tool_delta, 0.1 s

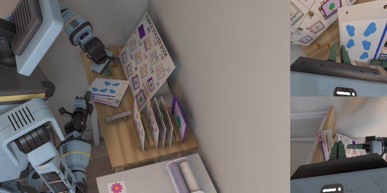R -214 1276 1184, 16 7 98, -17 -98 10, 2. L -126 1225 1278, 24 94 23, -51 33 -79, 13. Base. Camera 2154, 3 73 68, 100 -4 0

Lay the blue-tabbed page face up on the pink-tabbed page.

R538515518493501522498 L500500500 B500500500
